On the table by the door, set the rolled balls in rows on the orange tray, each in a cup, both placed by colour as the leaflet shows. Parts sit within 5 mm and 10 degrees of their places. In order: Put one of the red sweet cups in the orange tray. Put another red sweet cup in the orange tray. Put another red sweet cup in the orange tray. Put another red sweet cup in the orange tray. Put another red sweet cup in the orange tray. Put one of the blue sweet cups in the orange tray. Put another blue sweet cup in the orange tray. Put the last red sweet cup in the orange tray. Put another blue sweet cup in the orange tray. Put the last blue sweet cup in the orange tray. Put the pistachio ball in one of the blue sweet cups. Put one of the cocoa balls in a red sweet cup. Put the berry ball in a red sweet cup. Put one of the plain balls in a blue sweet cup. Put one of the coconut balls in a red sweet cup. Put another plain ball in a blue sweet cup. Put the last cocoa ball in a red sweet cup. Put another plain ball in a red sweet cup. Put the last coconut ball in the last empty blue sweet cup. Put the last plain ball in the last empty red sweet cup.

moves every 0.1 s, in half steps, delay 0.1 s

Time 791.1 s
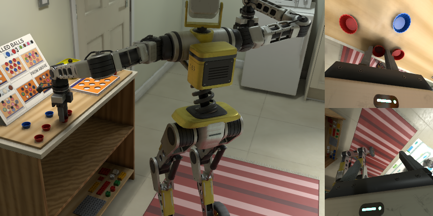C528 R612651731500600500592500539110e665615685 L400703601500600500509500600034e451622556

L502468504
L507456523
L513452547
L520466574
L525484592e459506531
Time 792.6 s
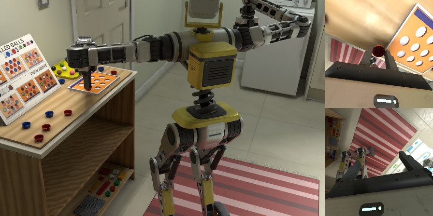C528 R612651731500600500592500539110e665615685 L417692662500600499509501600034e423627591

L524508586
L520514566e489508566
L510518537e496504535
L501518512e499502510
L500514500e500502500
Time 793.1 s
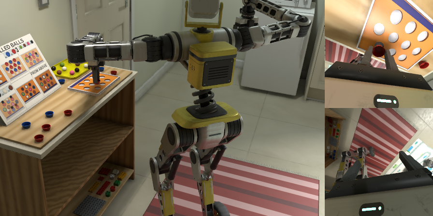C528 R612651731500600500592500539110e665615685 L422695682500600499509501600034e418630611

Le500500498
hold
hold
L502514500
L504530502
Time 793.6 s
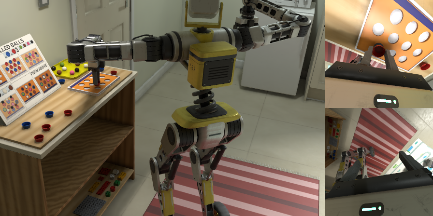C528 R612651731500600500592500539110e665614685 L422696682500600500509500600034e418630611

L502528500
L500518500
hold
L500502500
hold
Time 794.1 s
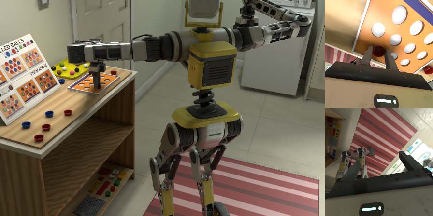C528 R612651731500600500592500539110e665614685 L423702682500600500509500600034e418632612

hold
L500500500500500500508
hold
hold
hold
L500490500
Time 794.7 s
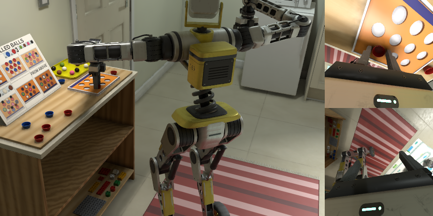C528 R612651731500600500592500539110e665614685 L423702682500600500509500600042e418632612

L500472498500498500500
L493460477500492500500
L482460444500488500500
L472470417500486500504
L469484403500486500500
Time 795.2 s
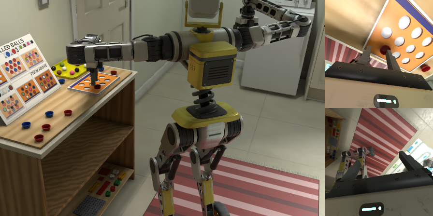C528 R612651731500600500592500539110e665614685 L420694674500600500503500600043e419629605

L468496397500486500500
L466500397500486500500
L466500395498486500500e543486415
L466500395498486500500e549492418
L468500397500486498500e552488428
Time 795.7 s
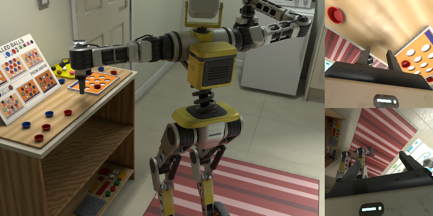C528 R612651731500600500592500539110e665615685 L411693645499600500489500599046e429624579

L468500397500486498500e553484436
L466500395498486500500e554486442
L466500395498486500500e551486452
L466500397500486500500e546490461
L466500397500486500500e544496465
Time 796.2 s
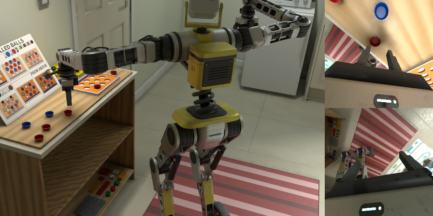C528 R612651731500600500592500539110e665615685 L402693616500600500476500597046e444621562

L466500395500486502500e537496474
L466500395498486500500e532500478
L468500395498486500500
L466500397500486500500
L466500397500486500500
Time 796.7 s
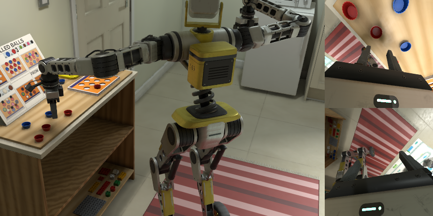C528 R612651731500600500592500539110e665614685 L393693587500600500463500593046e454620554

L468502395498486500500e507510495
L471510407498484502500
L476522426498484502500
L483526454498490500500
L492522483
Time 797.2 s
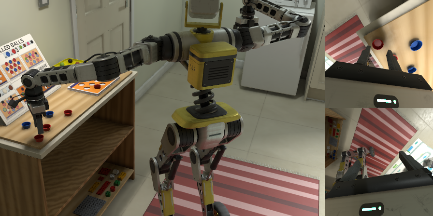C528 R612651731500600500592500539110e665615685 L385696562500600500450500587046e455622554

L498512498500498500500
L500504500
hold
hold
L500516502
L502530502
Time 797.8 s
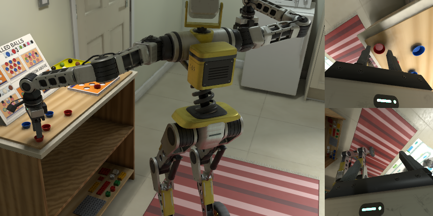C528 R612651731500600500592500539110e665615685 L385698561500600500449500586046e454624554

L500524502
L500512500
hold
hold
L500500500500500500486
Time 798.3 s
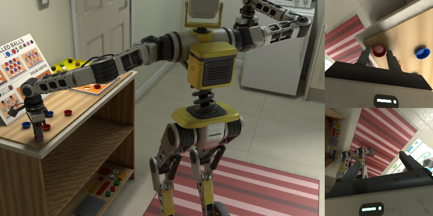C528 R612651731500600500592500539110e665615685 L385703562500600500449500586046e453625555

hold
hold
hold
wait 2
L500484500
L500468504500502500500
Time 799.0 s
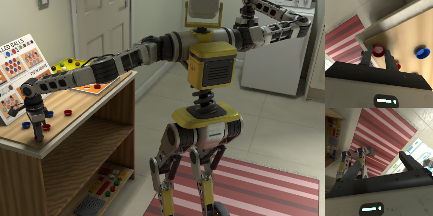C528 R612651731500600500592500539110e665615685 L385703562500600500449500586035e453625555

L505456524500504500500e509486495
L512452549500506500500e509484495
L517464577500508500500e508484497
L523484596500506500500
L524496604500506500500
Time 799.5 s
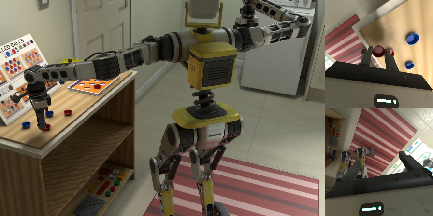C528 R612651731500600500592500539110e665615685 L387692572500600500453500588035e455621554

L524500606500506500500
L524500608502506500500e474502517
L524500606502506500500e468506522
L524500606500508500500e461506529
L524500604500508498500e456506535
